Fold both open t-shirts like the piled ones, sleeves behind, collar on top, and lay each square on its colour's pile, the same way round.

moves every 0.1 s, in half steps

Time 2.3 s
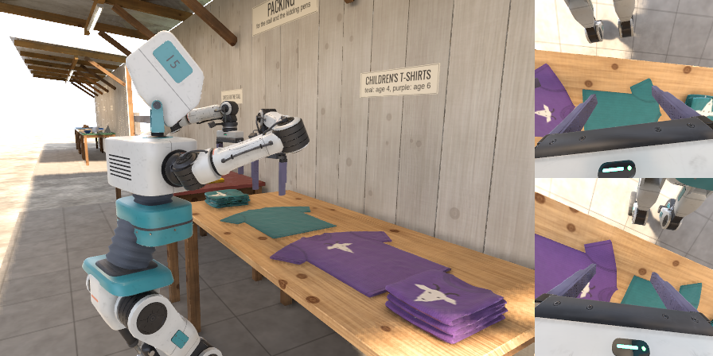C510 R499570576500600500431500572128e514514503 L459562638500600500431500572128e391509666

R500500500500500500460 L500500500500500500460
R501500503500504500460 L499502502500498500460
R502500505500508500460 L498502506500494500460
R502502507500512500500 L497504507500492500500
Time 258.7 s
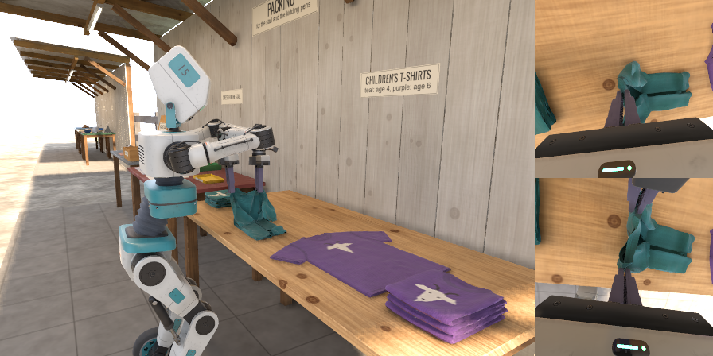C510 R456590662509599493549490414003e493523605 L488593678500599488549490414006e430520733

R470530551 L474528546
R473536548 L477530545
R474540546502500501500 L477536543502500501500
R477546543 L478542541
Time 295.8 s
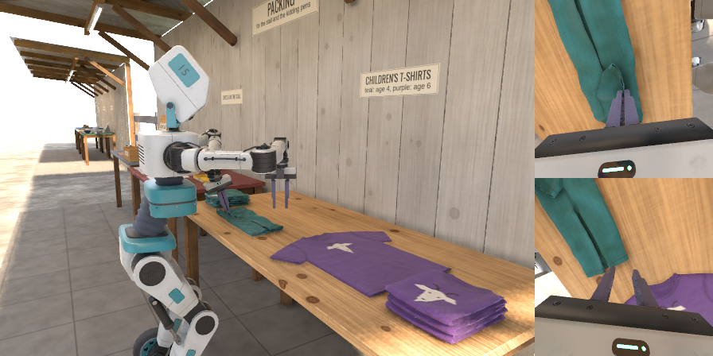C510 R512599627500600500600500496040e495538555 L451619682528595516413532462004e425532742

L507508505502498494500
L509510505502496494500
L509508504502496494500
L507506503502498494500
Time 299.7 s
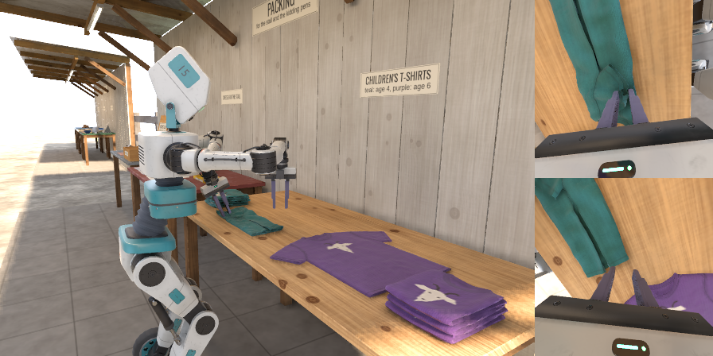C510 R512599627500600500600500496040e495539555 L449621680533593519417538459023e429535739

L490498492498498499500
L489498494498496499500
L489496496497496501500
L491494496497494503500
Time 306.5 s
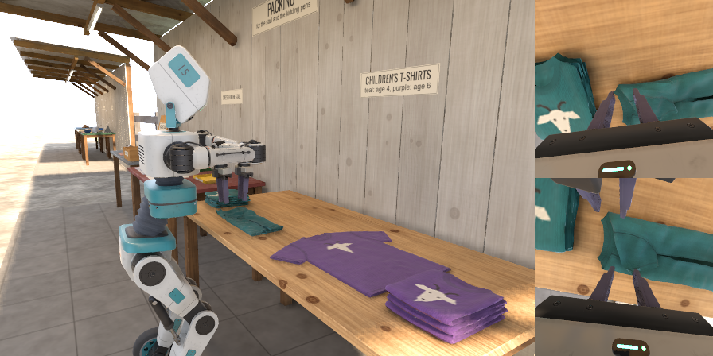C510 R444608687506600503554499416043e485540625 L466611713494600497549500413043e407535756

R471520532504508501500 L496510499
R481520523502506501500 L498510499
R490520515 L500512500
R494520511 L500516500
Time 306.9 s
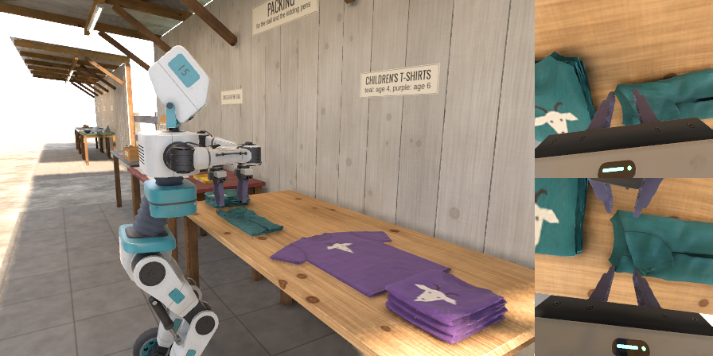C510 R439612693506600504550500413043e481542630 L465613713494600497549500413043e407536756

R495522507 L500518500
R496522505 L498518499
R498520506 L498518499
R499520504 L500518500
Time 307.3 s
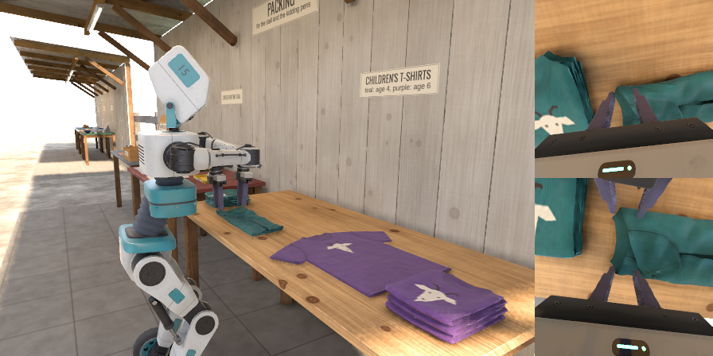C510 R438617694506600504550500413043e479545631 L465617713494600497549500413043e407538756

R499518502 L500518500
R499516502 L500516500
R499514502 L500514500
R499514502 L500512500
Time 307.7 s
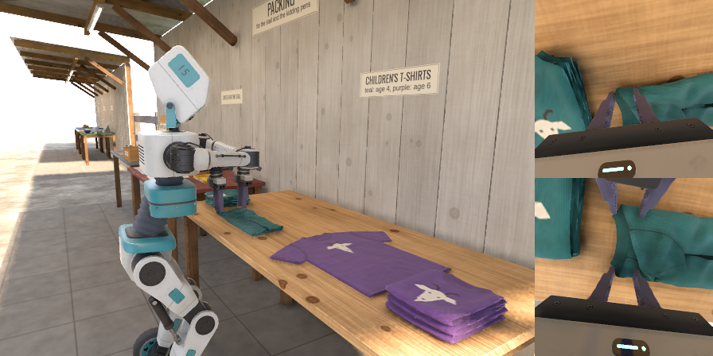C510 R438621694506600504550500413043e479547632 L465621713494600497549500413043e408540756

R500510500 L500510500
R500508500500500500497 L500508500
R500504500500500500496
R498502499500500500509
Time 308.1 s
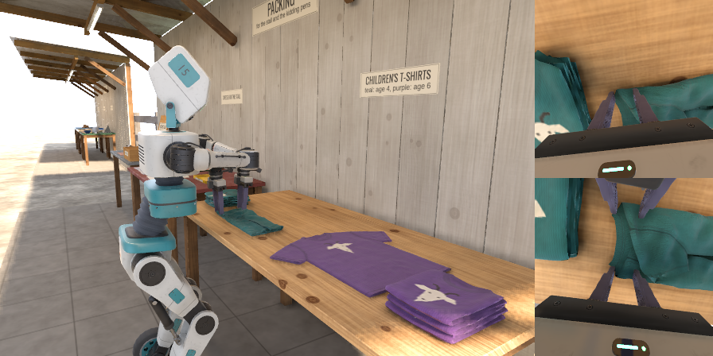C510 R438623694506600504550500413043e479548632 L465623713494600497549500413043e408540756

hold
R500500500
hold
hold
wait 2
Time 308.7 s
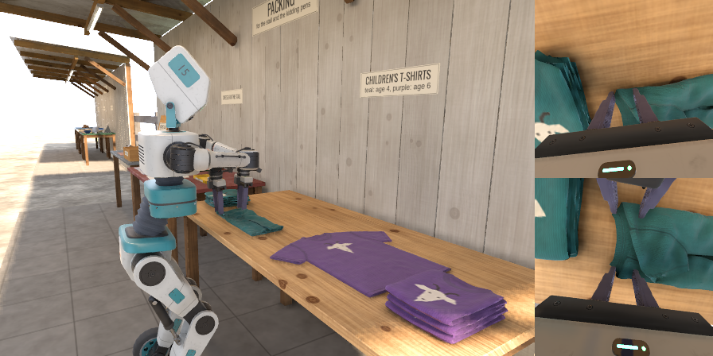C510 R438623694506600504550500413042e479548632 L465623713494600497549500413043e408540756

hold
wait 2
R500502500 L500502500
R500506500 L498508499
R500506500 L498512499
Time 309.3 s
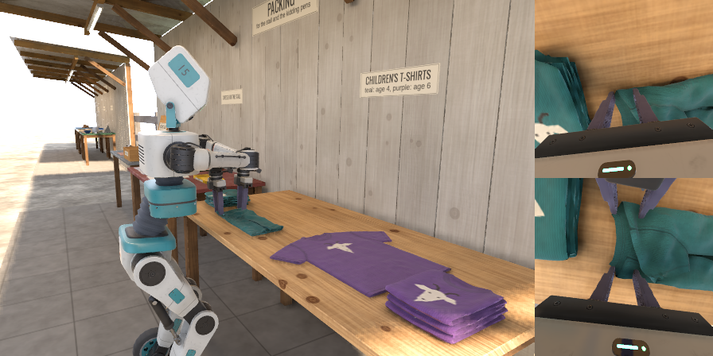C510 R438624694506600504550500413042e479548632 L465624713494600497549500413043e408541756

R500506500 L500512500
L500510500500500500497
L500510500500500500490
R502504501 L500508500500500500490
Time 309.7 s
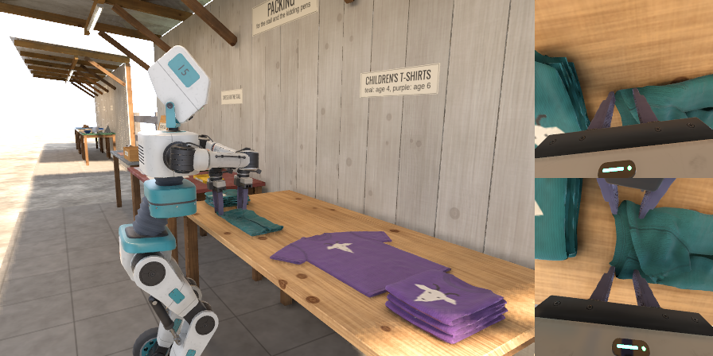C510 R438624694506600504550500413042e479548632 L465624713494600496549499413042e408541756

hold
L500506500
R500504500 L497506503502498501509
hold
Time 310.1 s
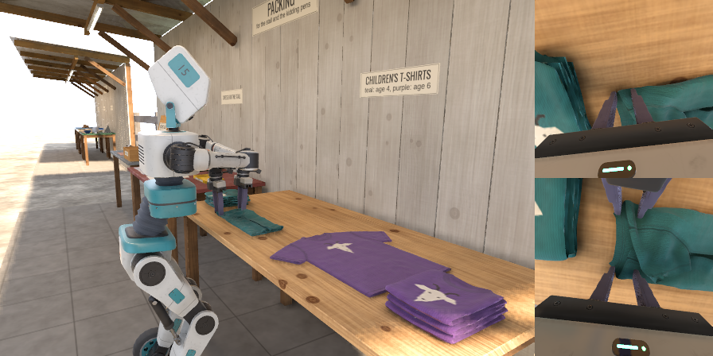C510 R438624694506600504550500413042e479548632 L465624712495600496550499413033e408541756

R502504501
hold
hold
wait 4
R500506500500500500492 L499506502501502503492
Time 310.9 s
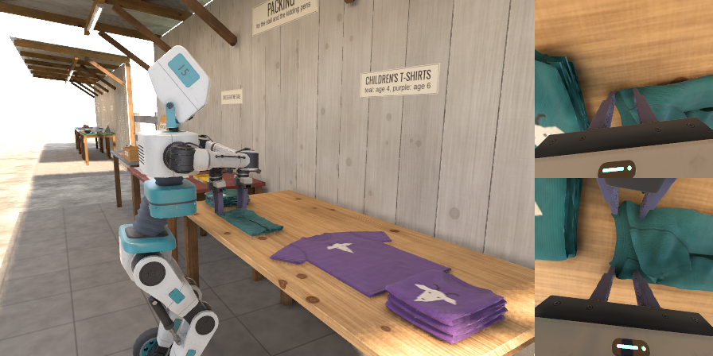C510 R438624694506600504550500413042e478548632 L465624713495600496550499413041e407541757

hold
R502504501
hold
R499504502502500501492
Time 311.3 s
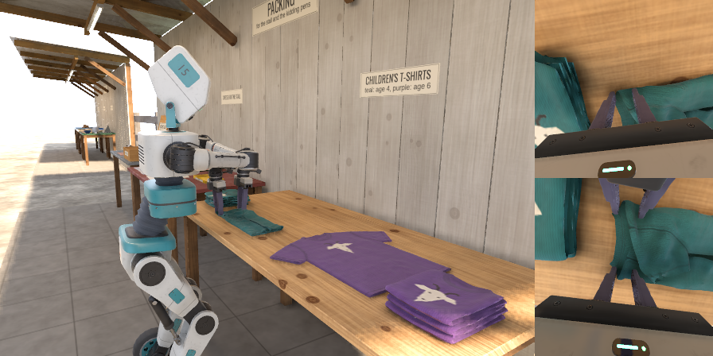C510 R438624694506600503550500413035e478548632 L465624713495600496549499413034e408541756

L497506501502500501492
R500506500502500501492
L499506504502498501492
R502504501499500502492
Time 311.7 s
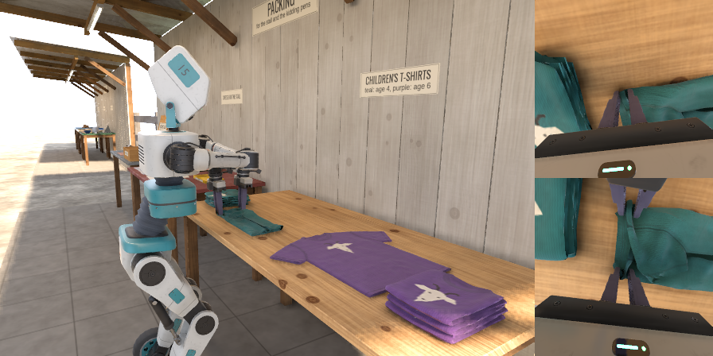C510 R438624694506600504550500413020e479548632 L465624712495600496550499413019e408541756

L497508503501500503492
R499506502500500500495
L497508503500500500495
R500506500500500500497
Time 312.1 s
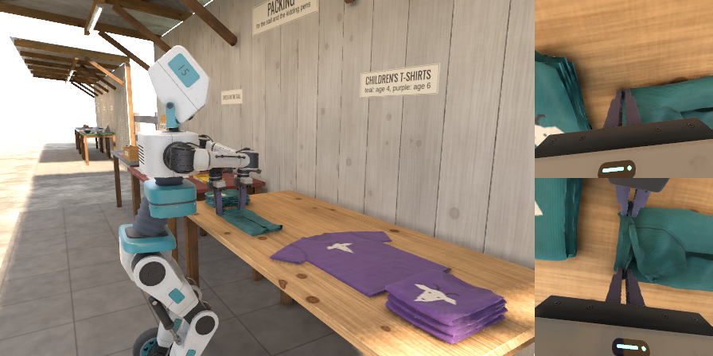C510 R438624694506600504550500413009e478548632 L465624713495600496550499413008e407541757

L497508501501500503497
hold
hold
R502506501499500502497
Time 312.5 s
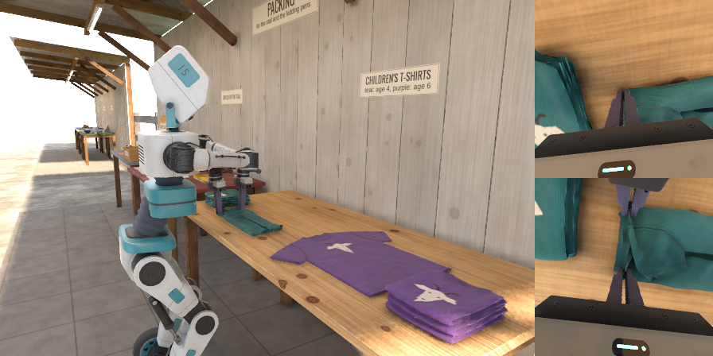C510 R438624694506600504550500413007e478548632 L465624713495600497550500413005e408541756

L499506502500500500497
L499508502
hold
R500506500500500500497
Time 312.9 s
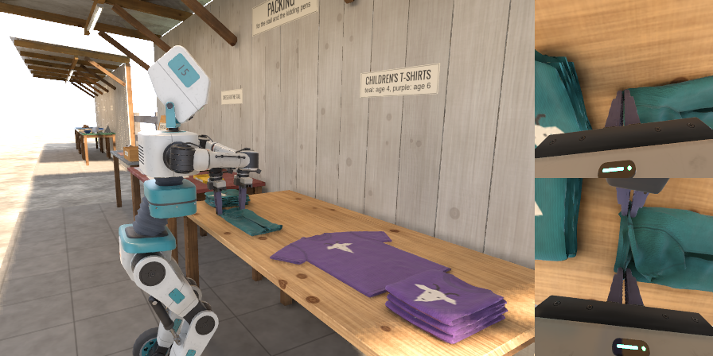C510 R438624694506600503550500413005e478548632 L465624713495600496550499413005e408541756

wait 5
R500504500
hold
R502506501
hold
hold
hold
R503494497 L500494500
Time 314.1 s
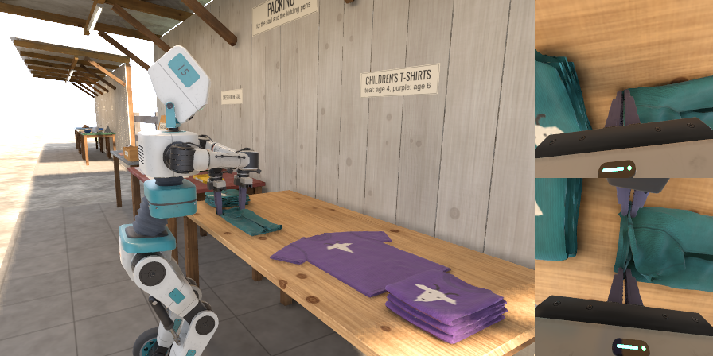C510 R438624694506600503550500413005e478548632 L465624713495600496550499413005e408541756

R504480495 L501482496
R505472491 L505472491
R504466489 L507466488499502502500
R508460484 L508460484
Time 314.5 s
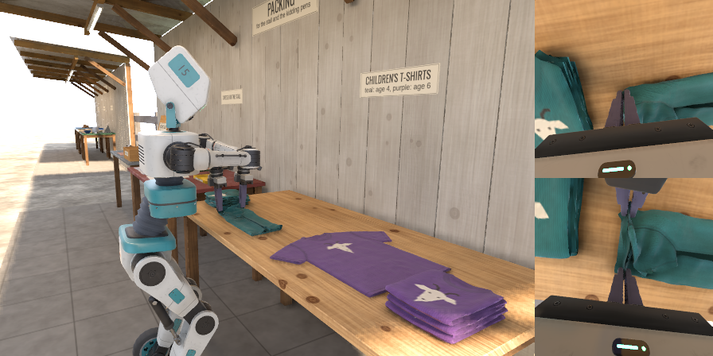C510 R439618693506600504550500413005e480545630 L466619711494600496550500413005e409539756

R512458481500502500500 L512458481502500501500
R514458475 L514458475
R517456472500500500500 L515456472501500503500
R518458468502500501500 L517458468503500503500
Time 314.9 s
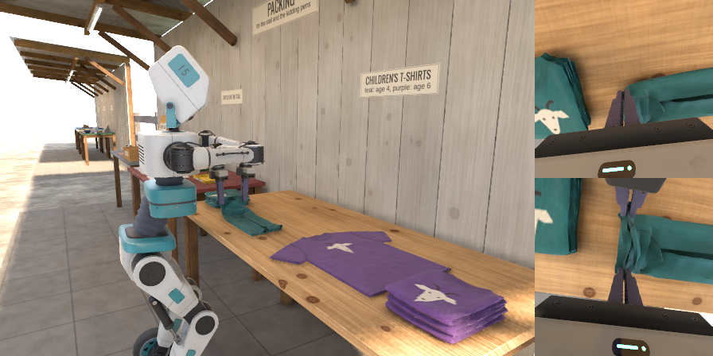C510 R442609688506600504549501413005e485540625 L469609706493600497550501413005e413535753

R520460465502500501500 L520460465
R521464463503500503500 L522464464504502501500
R521466461503500503500 L523466462506500502500
R522470459503500503500 L522470459505500504500
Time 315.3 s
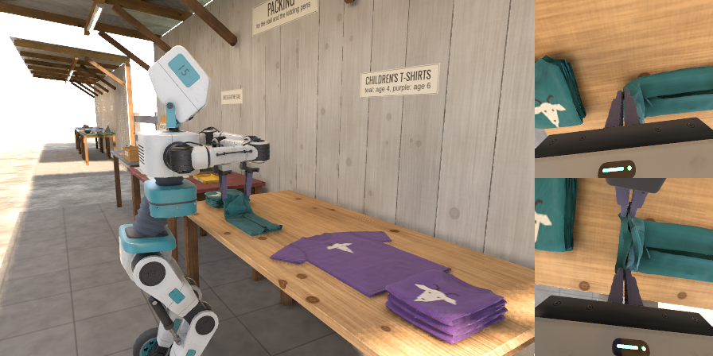C510 R447600679504600507549504413005e491537615 L474600698491600500549505413005e422530745

R522474459505500504500 L522474459505500504500
R524478460506500502500 L524478460506500502500
R525482458504500501500 L525480458506500502500
R523484457503500503500 L525482458506500502500
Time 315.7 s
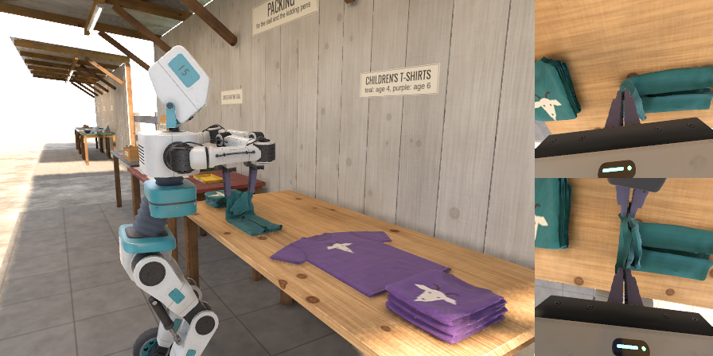C510 R452595670502599512549509414005e496536603 L479595688489599505549510413005e430527735

R525486458505500504500 L525484458506502502500
R524488460505500504500 L522488459506502502500
R521490463505498504500 L521490461506500502500
R518492468505500504500 L519494467506500502500
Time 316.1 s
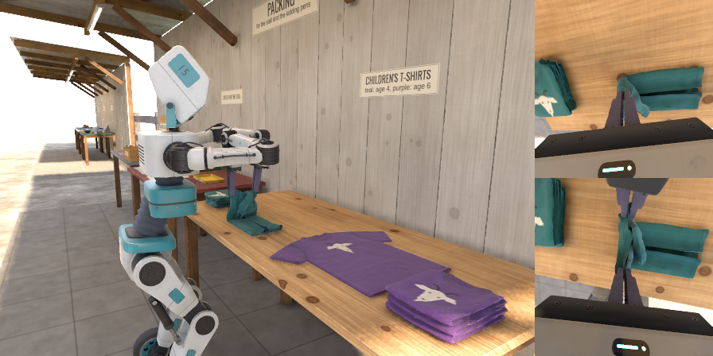C510 R457592661499599516550514414005e499537588 L484592679487599509548514414005e437525724

R515496472504500501500 L517496472504500501500
R513498477504500501500 L512498479504500501500
R510498485 L508498484504500501500
R505500491 L505500491
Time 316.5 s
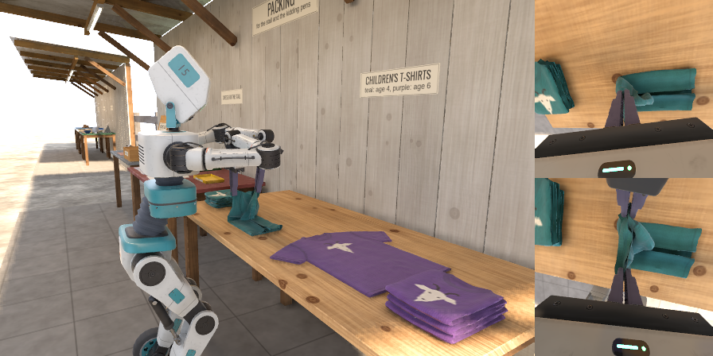C510 R460591656497598519549518415005e499538579 L487591674485598512548518414005e441525716

hold
hold
L500500500
hold
L499500502
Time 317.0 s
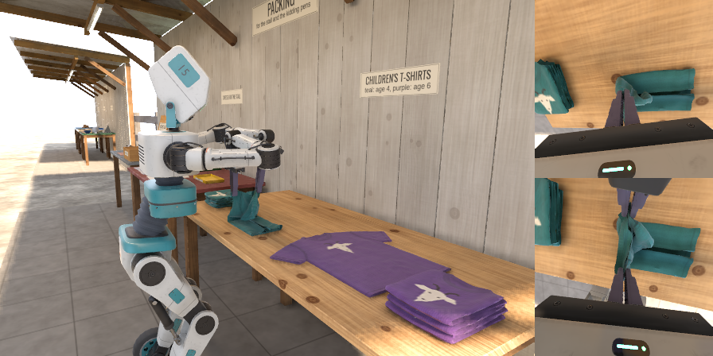C510 R460591656497598519549517415005e499538579 L487591674485598512548518414005e441525715

R499500502 B500500498
L499500502 B500500496
R499500502500498500500 L499500504 B500500495
R499500504 L498500506500498500500 B500500493
